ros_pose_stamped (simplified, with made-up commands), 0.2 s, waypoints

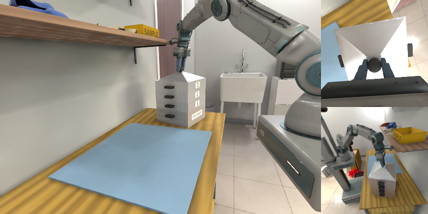R 480 -525 314, 12 -8 -99, -53 -85 0, 33. Camera 402 543 382, 18 -95 -27, -98 -18 -4
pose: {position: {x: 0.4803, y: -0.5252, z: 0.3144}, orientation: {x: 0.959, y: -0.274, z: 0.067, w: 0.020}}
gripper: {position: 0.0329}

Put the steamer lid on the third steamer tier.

pose: {position: {x: 0.4803, y: -0.5254, z: 0.3153}, orientation: {x: 0.959, y: -0.275, z: 0.066, w: 0.021}}
gripper: {position: 0.0011}
